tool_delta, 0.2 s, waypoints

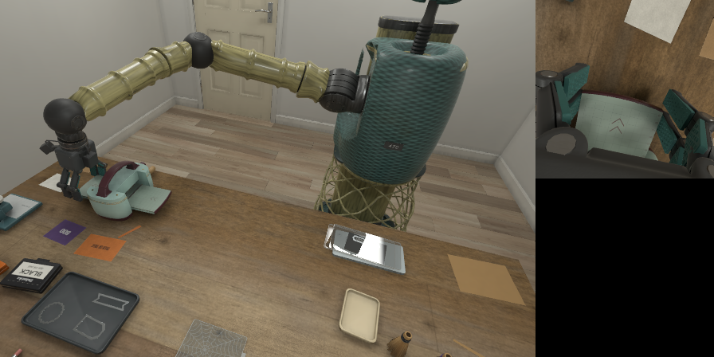R -511 557 634, -15 99 4, 25 -1 97, 91. Camera 1370, 3 62 78, 100 -5 0

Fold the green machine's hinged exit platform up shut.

R500499477500513500496
